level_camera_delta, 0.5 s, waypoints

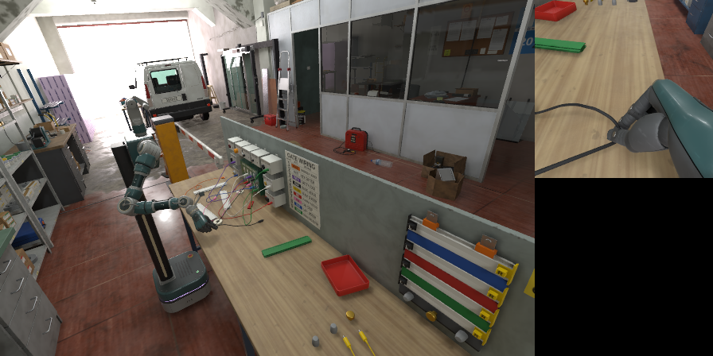R -385 849 1173, 57 81 15, 25 0 -97, 0, tips 22 35 126, 18 44 123, 7 45 62, -10 43 56, -22 41 51. Base. Camera 1763, -5 44 90, 99 11 0

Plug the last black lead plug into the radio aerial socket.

R513526514500500501500t494509495i499504499m500498505r500499503l500500502 B500500499
